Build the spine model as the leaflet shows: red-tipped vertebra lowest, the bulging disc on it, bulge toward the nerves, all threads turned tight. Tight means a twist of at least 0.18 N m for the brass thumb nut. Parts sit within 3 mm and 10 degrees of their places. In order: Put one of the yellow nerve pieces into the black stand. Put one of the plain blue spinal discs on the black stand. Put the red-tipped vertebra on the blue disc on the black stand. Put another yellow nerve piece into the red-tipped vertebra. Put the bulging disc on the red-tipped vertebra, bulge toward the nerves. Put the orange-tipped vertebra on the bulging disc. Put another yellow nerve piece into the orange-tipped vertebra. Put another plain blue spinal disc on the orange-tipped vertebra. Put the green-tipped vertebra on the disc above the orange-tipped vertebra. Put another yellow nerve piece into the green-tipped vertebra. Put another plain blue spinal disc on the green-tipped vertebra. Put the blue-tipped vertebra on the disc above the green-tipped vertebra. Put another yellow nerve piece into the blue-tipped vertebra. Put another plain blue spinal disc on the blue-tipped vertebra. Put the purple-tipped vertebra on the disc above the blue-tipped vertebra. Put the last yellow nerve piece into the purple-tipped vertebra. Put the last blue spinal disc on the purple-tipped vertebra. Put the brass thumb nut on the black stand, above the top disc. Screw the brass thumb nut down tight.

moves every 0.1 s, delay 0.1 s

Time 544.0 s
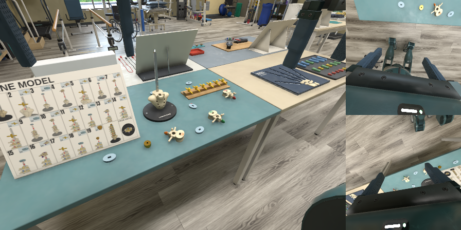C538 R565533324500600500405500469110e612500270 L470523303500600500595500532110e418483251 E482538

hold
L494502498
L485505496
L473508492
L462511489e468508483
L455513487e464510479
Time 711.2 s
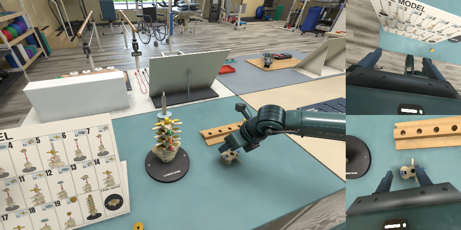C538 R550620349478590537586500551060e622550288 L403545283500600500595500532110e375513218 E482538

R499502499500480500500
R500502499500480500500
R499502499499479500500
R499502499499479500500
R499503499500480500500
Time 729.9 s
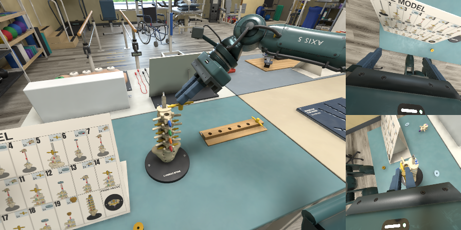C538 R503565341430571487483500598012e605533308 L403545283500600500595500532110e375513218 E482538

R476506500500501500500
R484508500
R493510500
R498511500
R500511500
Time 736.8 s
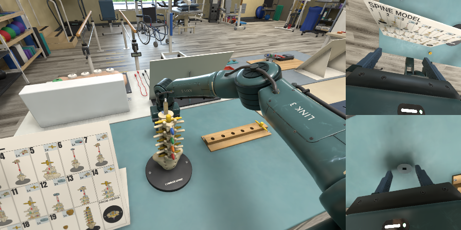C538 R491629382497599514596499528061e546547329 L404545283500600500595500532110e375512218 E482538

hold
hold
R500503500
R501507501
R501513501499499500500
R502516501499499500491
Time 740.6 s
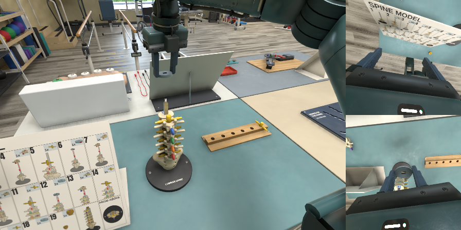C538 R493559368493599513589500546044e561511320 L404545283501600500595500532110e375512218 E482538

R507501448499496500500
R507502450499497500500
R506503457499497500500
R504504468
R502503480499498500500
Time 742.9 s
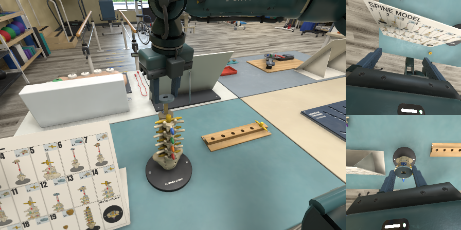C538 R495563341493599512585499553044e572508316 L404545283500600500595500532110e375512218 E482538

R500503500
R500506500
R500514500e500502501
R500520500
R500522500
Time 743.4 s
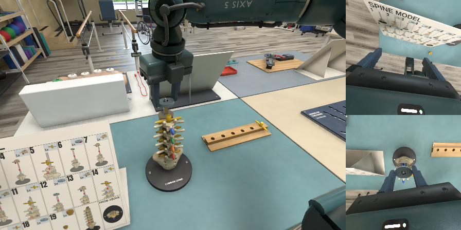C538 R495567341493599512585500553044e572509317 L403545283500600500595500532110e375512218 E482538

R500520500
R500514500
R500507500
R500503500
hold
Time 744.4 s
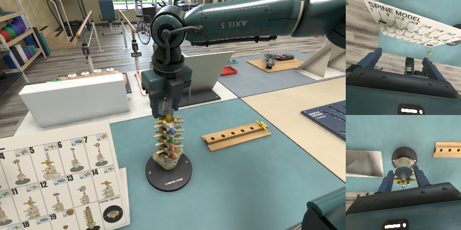C538 R495575340493599512585500553053e572512318 L404545283500600500595500532110e375512218 E482538

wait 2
R501499499
R503497496
R506492492
R508485488
R509477485
R509470484
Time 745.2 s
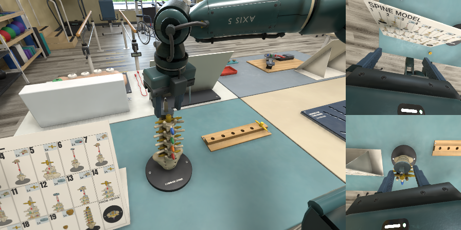C538 R497571337493599512585500553051e574511317 L403545283500600500595500532110e375512218 E482538

R507468488
R505469492e504487490
R502477496
R501485498
R500493500
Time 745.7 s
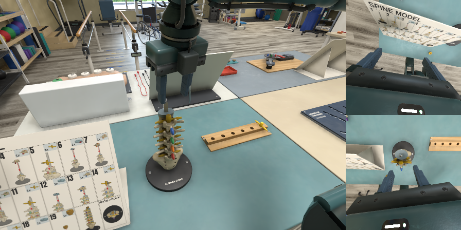C538 R500556332493599512585500553051e578505312 L403545283500600500595500532110e375512218 E482538

hold
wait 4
R500501500
hold
hold
hold
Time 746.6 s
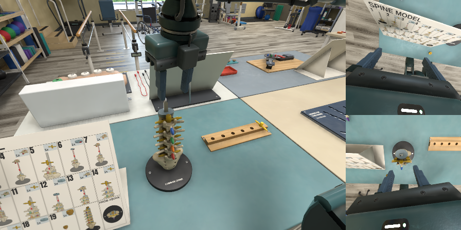C538 R500555332493599512585500553051e578504312 L403545283500600500595500532110e375512218 E482538

hold
B499503500
B498506500
R500500500 B496510500
B495512500
B494515500
B493518500
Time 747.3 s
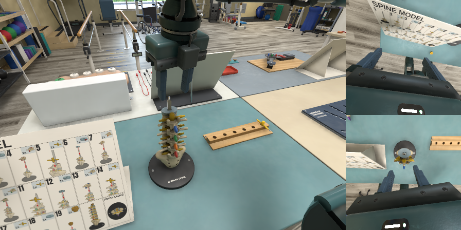C538 R500555332493599512585500553051e578505312 L403545283500600500595500532110e375512218 E482538

B492521500
B491524500
B490526500
B489529500
B488531500
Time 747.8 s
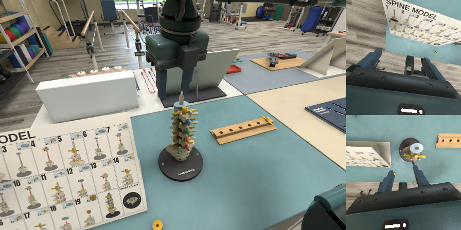C538 R500555332493599512585500553051e578505312 L403545283500600500595500532110e375512218 E482538

B488533500
B487535500
B486536500
B485538500
B485539500
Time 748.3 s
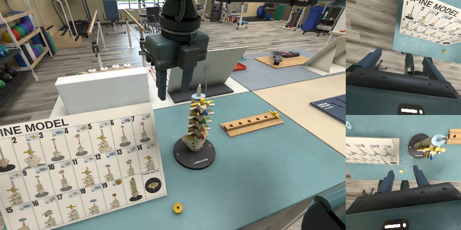C538 R500555332493599512585500553051e576505310 L403545283500600500595500532110e374512216 E482538

B485540501
B485541501
B485541500
B484541500
B484541500
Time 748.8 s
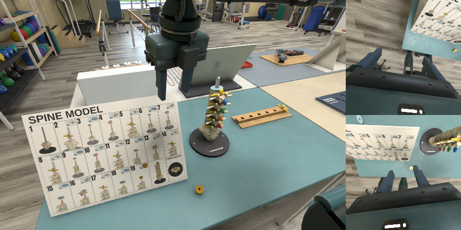C538 R500555332493599512585500553051e578504312 L403545283500600500595500532110e375512218 E482538

B485541500
B485541500
B485540500
B485539500
B486537500
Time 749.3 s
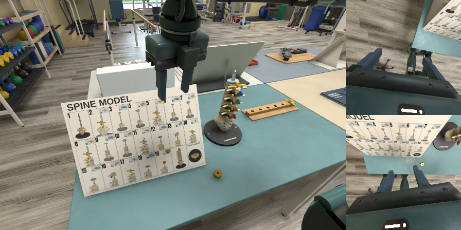C538 R500555332493599512585500553051e578504312 L404545283501600500595500532110e375512218 E482538

B486536500
B487534500
B488532500
B489530500
B489528500
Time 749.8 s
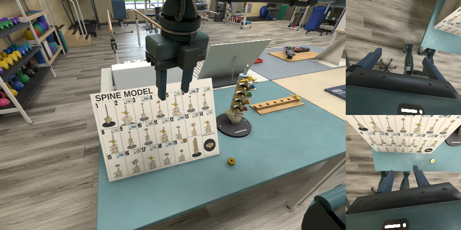C538 R500555332493599512585500553051e578505312 L404545283501600500595499532110e375512218 E482538

B490526500
B491523500
B493520500
B494517500
B495515500
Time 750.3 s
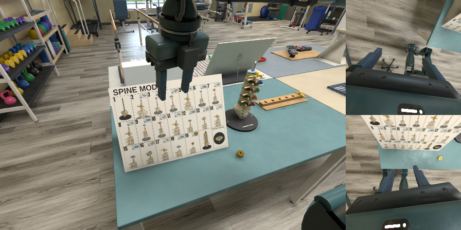C538 R500555332493599512585500553051e578505312 L404545283501600500595500532110e375512218 E482538

B495512500
B496508500
B498504500
B500502500
B501503500
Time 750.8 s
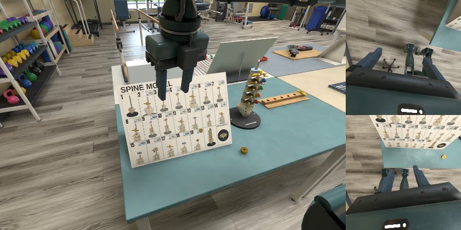C538 R500555332493599512585500553051e578505312 L404545283501600500595500532110e375512218 E482538

B503507500
B505512500
B507517500
B508521500
B510525500
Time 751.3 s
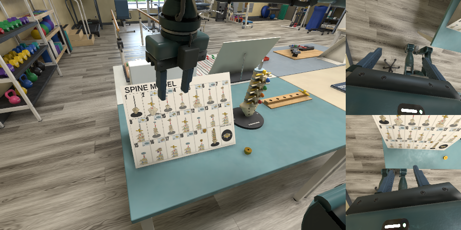C538 R500555332493599512585500553051e577505312 L403545283500600500595500532110e374512218 E482538

B512529500
B513532500
B514534500
B515536500
B516538499
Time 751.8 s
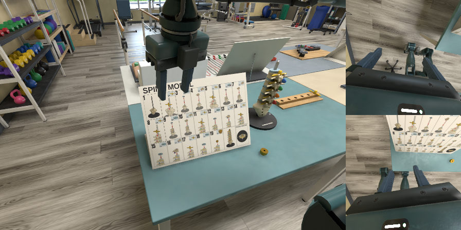C538 R500555332493599512585500553051e578505312 L403545283500600500595500532110e375512218 E482538

B516539499
B516539500
B516539500
B516538500
B515537499
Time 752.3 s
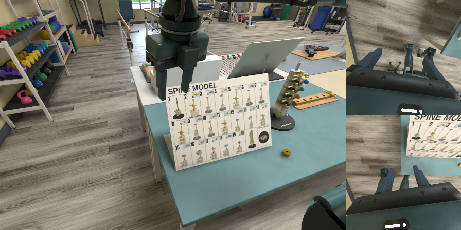C538 R500555332493599512585500553051e578505312 L403545283500600500595500532110e375512218 E482538

B514535500
B513532500
B512529500
B511526499
B509523499
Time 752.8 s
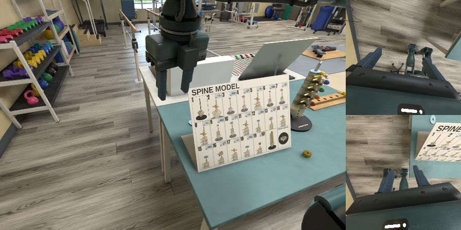C538 R500555332493599512585500553051e578504312 L404545283501600500595499532110e375512218 E482538

B507518500
B505513500
B504508500
hold
B505503499
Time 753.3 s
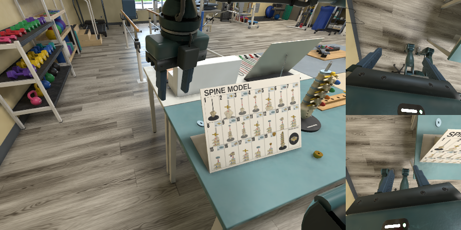C538 R500555332493599512585500553051e578505312 L404545283501600500595499532110e375512218 E482538

B514507497
B526513495
B537518492
B546522490
B554525488
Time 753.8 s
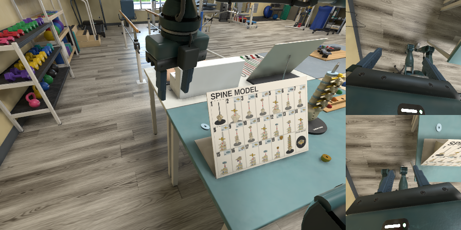C538 R500555332493599512585500553051e578505312 L404545283500600500595500532110e375512218 E482538

B558527488
B561529487
B561529487
B559527487
B555525489
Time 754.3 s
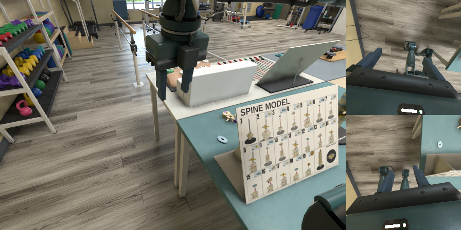C538 R500555332493599512585500553051e578505312 L404545283500600500595500532110e375512218 E482538

B548522490
B539519492
B529514493
B518509496
B508503497
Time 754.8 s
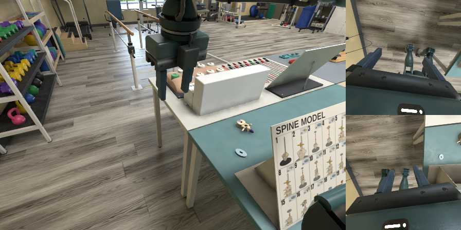C538 R500555332493599512585500553051e578504311 L404545283501600500595499532110e375512218 E482538

B508500491
B517499477
B531498461
B542497448
B551496437
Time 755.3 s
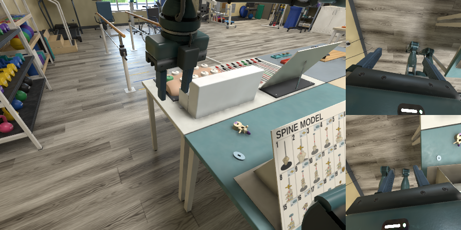C538 R500555332493599512585500553051e578505312 L404544283500600500595499532110e375513218 E482538

B557496429
B560495424
B559495425
B557495429
B551496436
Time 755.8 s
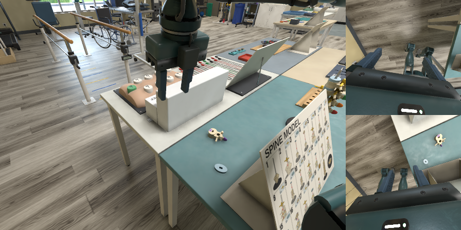C538 R500555332493599512585500553051e578505311 L404545283501600500595500532110e375512218 E482538

B542497446
B532498459
B520499474
hold
hold
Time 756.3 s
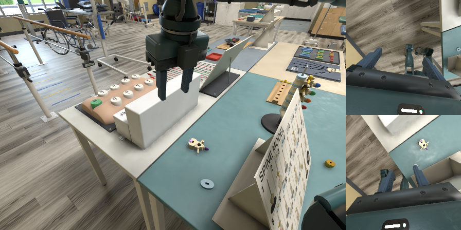C538 R500555332493599512585500553051e578504311 L404545283500600499595500532110e375512217 E482538

hold
hold
hold
hold
hold
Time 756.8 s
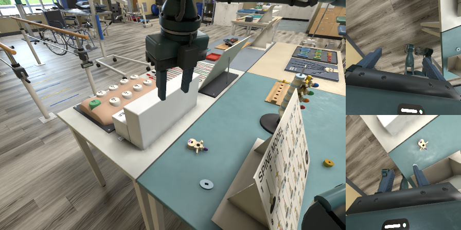C538 R500555332493599512585500553051e578505312 L404545283500600500595500532110e375512218 E482538

R502505503
R504511508500499500500
R509521515500498500500
R512529521500498500500
R514537524500497500500
R515542525500496500506
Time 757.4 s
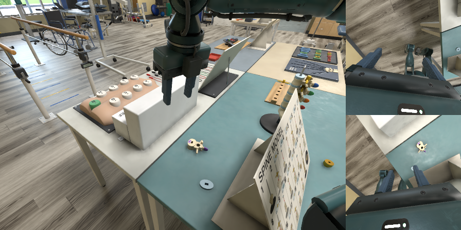C538 R503561336493599512584500554051e581509314 L404545283500600500595500532110e375512218 E482538

R514545524500496500500
R513547523500496500500e507522507
R512547522501496500500e505520506
R513548521501496500500e504520506
R513548520500495500500
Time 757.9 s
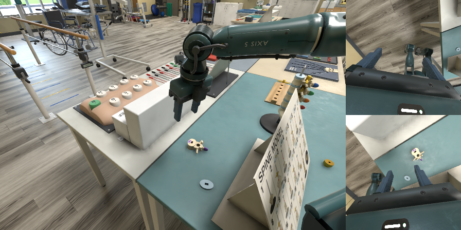C538 R510586350492599511580500561057e584521318 L403545283500600500595500532110e375512218 E482538

R512548520500495500500
R511548520500496500500
R511548519501496500500
R510545517501496500500
R509540514500496500500
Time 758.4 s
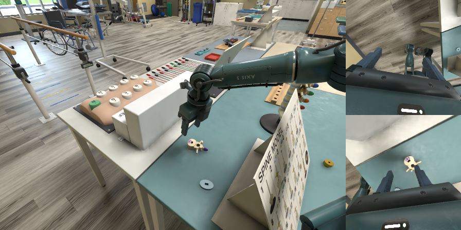C538 R517612360491599510575500567057e584533321 L403545283500600500595500532110e375513218 E482538

R506528510e496511503
R504518507500498501500
R502508504
R501503501501500500500
hold
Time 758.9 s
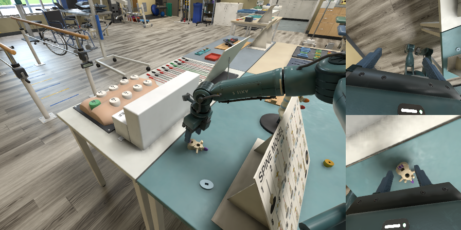C538 R520625365490599510571500570057e583540323 L404545283501600500595500532110e375512218 E482538

hold
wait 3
R500499500
hold
R500499500
hold
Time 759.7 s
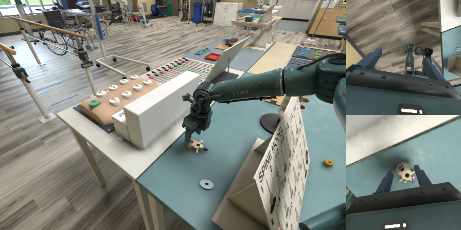C538 R520625365490599511572499570057e583539323 L404545283500600500595500532110e375512218 E482538

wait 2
R499504499500499500500
R498509499
R498516498499498500500
R498519498499498500491
R498516499
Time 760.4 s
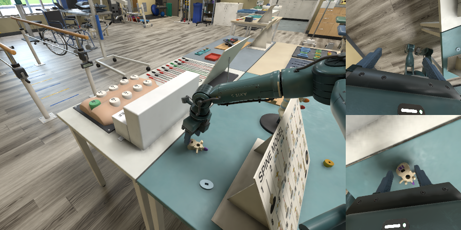C538 R519628365490599510570500571057e582541323 L404545283500600500595500532110e375512218 E482538

R499511500
hold
hold
R500500500
R500500500500500500479
hold
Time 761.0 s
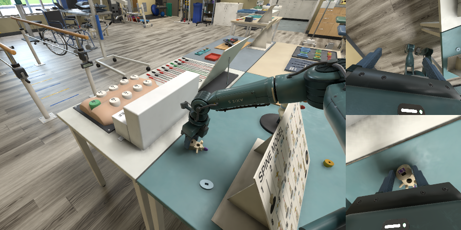C538 R519633364490599510570500572048e580544324 L403545283500600500595500532110e375512218 E482538

hold
hold
hold
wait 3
R500496500
R500491500
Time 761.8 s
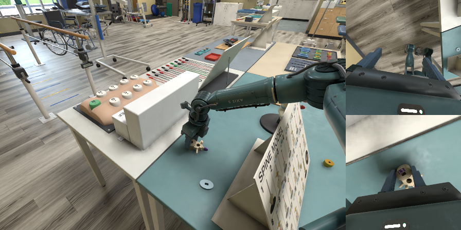C538 R519633364490599510570500572040e580544324 L403545283500600500595500532110e375512218 E482538

R500481500
R500472500
R500462500
R500455500e507478494
R500450500e507476493
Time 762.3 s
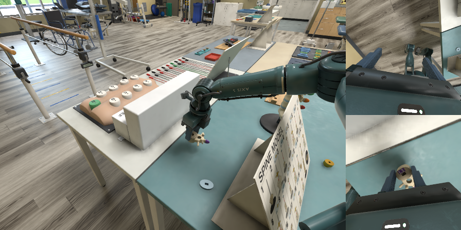C538 R519622364490599510570500572040e583539323 L403545283500600500595500532110e375512218 E482538

R500447499e506477493
R500447500e505479493
R500447500e504481493
R500446500e502480493
R500446500e500480493
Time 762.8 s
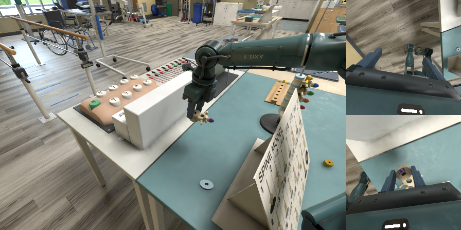C538 R519592364490599510570500572040e586527319 L403545283500600500595500532110e375512218 E482538

R500446500e499480493
R500446500e497481494
R500446500e495480494
R500447500
R500450499
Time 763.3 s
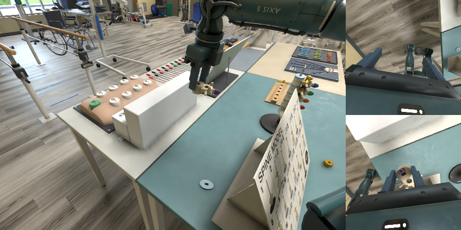C538 R519564364490599510569500572040e585517316 L404545283500600500595500532110e375512218 E482538

R499453500
R500466500
R500478500
R500490500
hold
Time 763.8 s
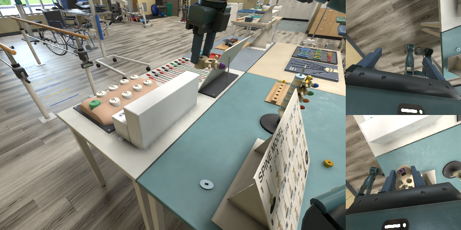C538 R519546364490599510569500572040e581510314 L403545283500600500595500532110e375513218 E482538

R500500500
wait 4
R500501500
hold
hold
hold
B497500504
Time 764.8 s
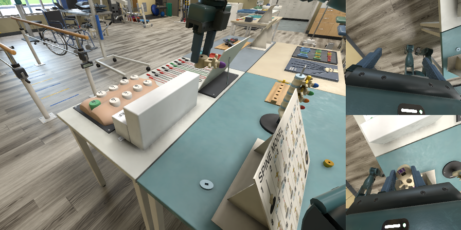C538 R519546364490599510570500572040e581510314 L403545283500600500595500532110e375513218 E482538

B488500514
B475499530
B462499545
B452498557
B445497566
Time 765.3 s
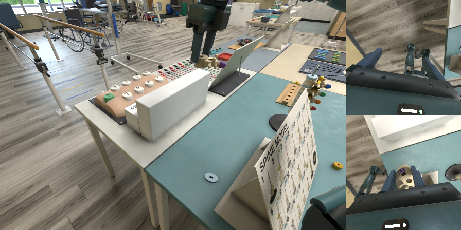C538 R519546364490599509570500572040e582510315 L403545283500600500595500532110e374512223 E482538

B440496573
B438496575
B440496573
B446497566
B454498557
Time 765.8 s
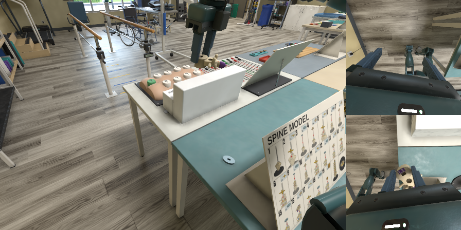C538 R519545364490599510570500572040e582510315 L404545283501600500595499532110e374513224 E482538

B463499545
B475499530
B488499515
B493498505
B488494502
